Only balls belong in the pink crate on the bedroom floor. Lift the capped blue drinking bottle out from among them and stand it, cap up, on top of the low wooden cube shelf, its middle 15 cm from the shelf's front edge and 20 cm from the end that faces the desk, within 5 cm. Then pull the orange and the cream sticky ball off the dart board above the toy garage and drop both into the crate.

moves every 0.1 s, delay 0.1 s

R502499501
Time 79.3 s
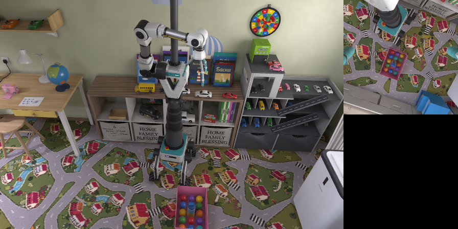C541 R539727604500600500598500478175t500404700i583548700m417548700e452654627

B500505504
B500518514
B499534527
R510502499 B498547538
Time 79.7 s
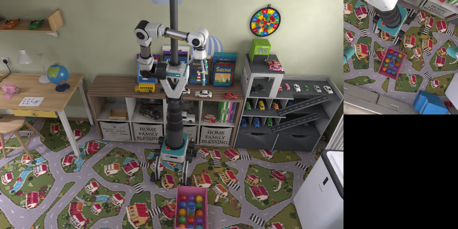C541 R542726605501600500598499481175t500404700i583548700m417548700e455654625

B497554543
B498553542
B499544536
B499528525
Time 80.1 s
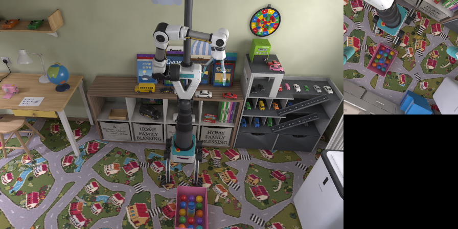C541 R575728607499600500600501493175t500404700i583548700m417548700e483654617

B499511511
hold
R485496502
hold
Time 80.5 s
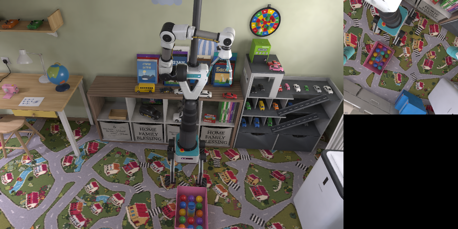C541 R579727609500600500600500496175t500404700i583548700m417548700e487654615

hold
hold
R503516494500498501500t500503500i498499500m502499500 B500500500
R496533486500496500500t500508500i493496500m507496500
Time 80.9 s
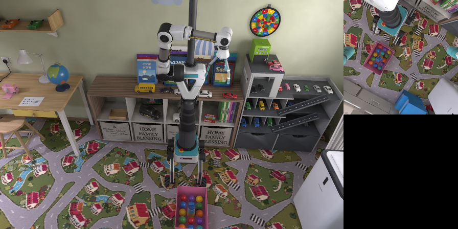C541 R578727608500600500600500496175t500404700i583548700m417548700e489654615

R488552477500493500500t500512500i490494500m510494500
R485563471500491499500t500511500i490494500m510494500
R486571469500490500500t500511500i490495500m509495500
R486574468500490500500t500511500i490495500m510495500
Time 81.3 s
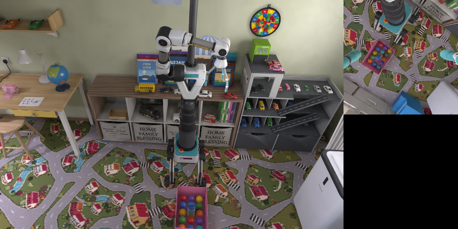C541 R575743601500600500600500504152t500418700i572541700m428541700e486657608

R486576467499489500500t500511500i491495500m509495500
R486577467499489500500t500511500i491494500m509494500
R486577467499489500500t500511500i491494500m509494500
R486577467500490500500t500511500i490494500m510494500
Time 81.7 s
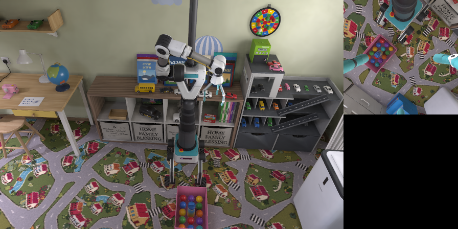C541 R570768590500600500599500515125t500432700i560534700m440534700e485663595

R486577467500490500500t500510500i491495500m510495500
R486576467500490500500t500508500i489494500m511494500
R486576467499489500500t500501500i499500500m501500500
R485576467499489500500t500504500i495497500m505497500
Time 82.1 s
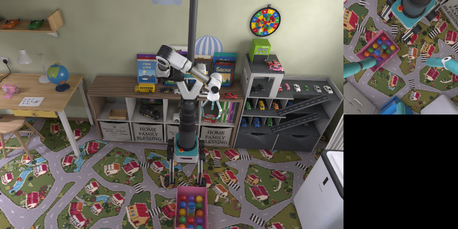C541 R564795577500600501596500528097t500444700i547527700m453527700e488676579

R485576467499489500500t500499500i502501500m498501500
R485576467499490500500
R486577467499490500500
R486577467499490500500
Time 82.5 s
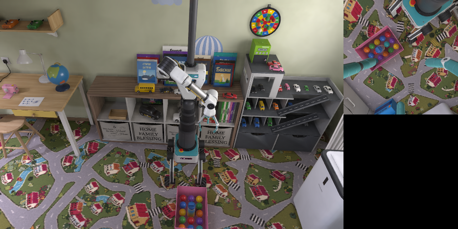C541 R560817568500600501593500538099t500444700i548528700m452528700e490686570

R486577467499489500500
R486576467499489500500e495567467
R486576467499489500500e480582465
R485576466499490500500
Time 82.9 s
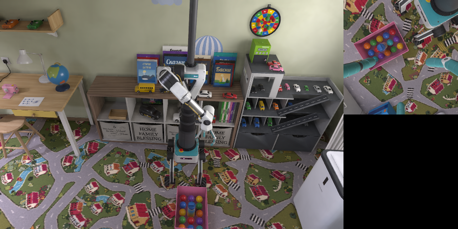C541 R556842557500600501587500548100t500443700i549528700m451528700e492704560

R485577466499490500500e464602475
R485577466498490500500e464605484
R484577467498490501500e469601492
R483578466498490501500e484586500
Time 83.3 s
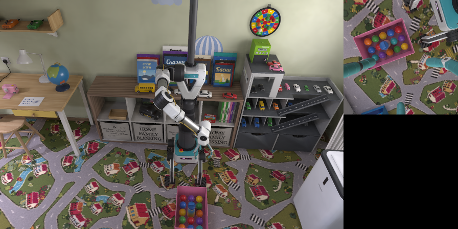C541 R551866546500600501581499558100t500443700i549528700m451528700e482734551

R485576466499490501500e490580507
R486575467499490500500e496573511
R486571469499491500500
R486566471499491500500
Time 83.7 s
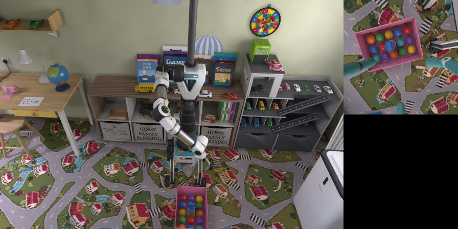C541 R546891535499600501574500567100t500443700i549528700m451528700e478762552

R489558474498492500500
R490551477498493500500
R492543481498494500500
R493535484499495500500
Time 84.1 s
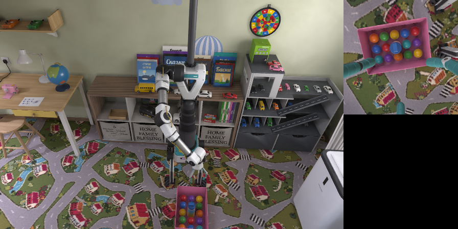C541 R542910526499600501568500573100t500443700i549528700m451528700e481779557

R496523490
R498511495
hold
hold
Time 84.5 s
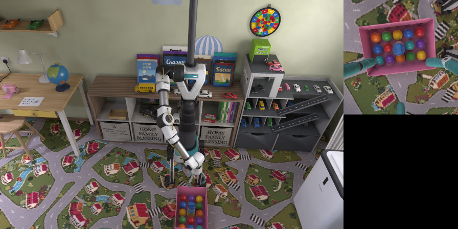C541 R541918523499600501565500576100t500443700i549528700m451528700e484787560

hold
hold
hold
hold
R501498501
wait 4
R501501501
R501506501e499510500
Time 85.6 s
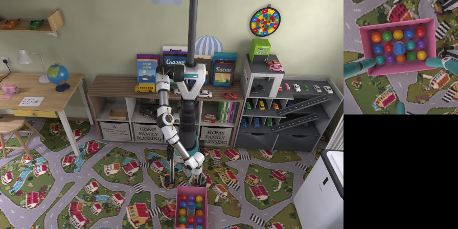C541 R541918523499600500565500576100t500443700i549528700m451528700e484787560

R501513502e497517499
R500520502e495524497
R500525501e495528496
R501529501e496533496
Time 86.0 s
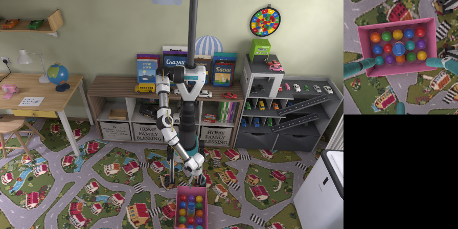C541 R541923523499600500565500576100t500443700i549528700m451528700e483793560

R501535502e498537497
R501533502e497536496
R501531502500500500500e497533495
R501527501e495530493
